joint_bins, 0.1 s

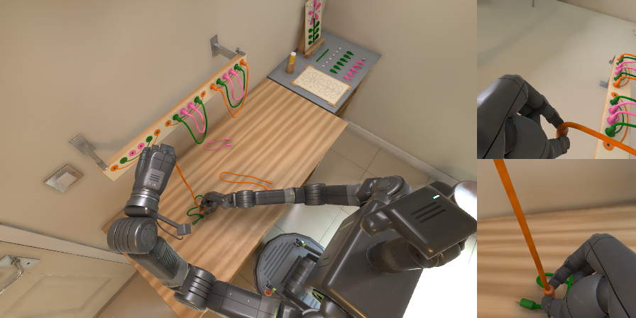R joints 32 0 -48 80 4 -44 80, 541 146 71, 17 73 -67, 98 -17 6, 3, tips 15 33 125, 16 56 126, 6 45 63, -10 42 56, -22 41 51. L joints 75 23 -7 88 79 -77 -47, 564 153 578, 71 -45 -54, 0 77 -64, 2, tips 13 -35 124, 16 -58 126, 6 -45 64, -10 -43 56, -22 -41 51. Torso joints 333. Base. Camera 212 253 1100, 32 -35 -88, -77 -64 -2

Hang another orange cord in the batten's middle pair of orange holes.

132 132 126 130 137 127 122 0 128 128 128 128 128 128 128 128 128 128 128 128 128 128 128 128 127 128 128 128 129 128 0 128 128 128 128 128 128 128 128 128 128 128 128 128 128 128 128 128 128 128
